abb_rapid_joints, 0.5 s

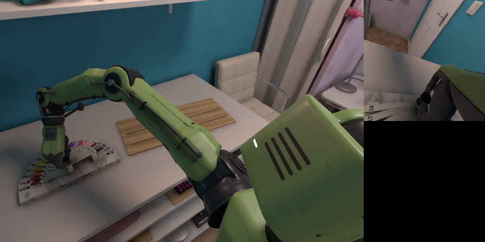R joints -49 127 57 81 60, 472 -479 75, 0 0 -100, 17 99 0, 9, tips 17 30 107, 18 62 108, 6 44 64, -10 42 57. Torso joints 557. Base. Camera 253 72 659, -25 -73 -64, -95 29 4
MoveAbsJ [-49.3,126.7,57.3,80.6,60.1], vmax, fine, tool0;
g_MoveTo 8.8;
Set_thumb [17.1,29.5,106.6];
Set_index [17.8,62.2,108.1];
Set_middle [6.4,44.5,64.1];
Set_ring [-9.8,41.9,57.4];
Set_torso [556.7];
Set_base [0.0,0.0,0.0];

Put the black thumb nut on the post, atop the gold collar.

MoveAbsJ [-49.2,126.3,58.0,79.1,61.1], vmax, fine, tool0;
g_MoveTo 4.9;
Set_thumb [17.5,31.5,104.9];
Set_index [18.5,57.0,105.9];
Set_middle [6.4,44.5,64.0];
Set_ring [-9.8,41.2,58.1];
Set_base [-0.1,0.0,0.0];
